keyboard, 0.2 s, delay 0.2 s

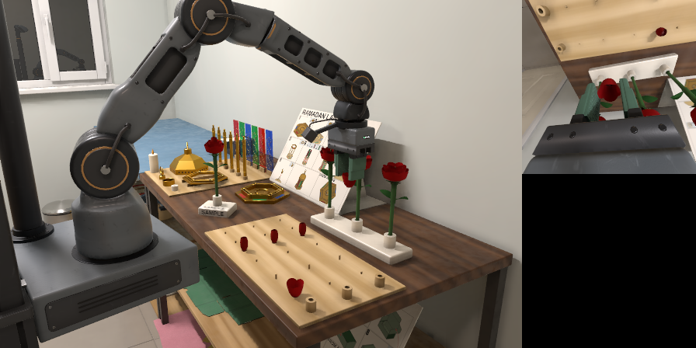R 193 265 909, 1 100 0, -50 1 86, 34. Base. Camera 476, -1 28 96, 100 2 0

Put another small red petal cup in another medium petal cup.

> d15 r19 w33 x5
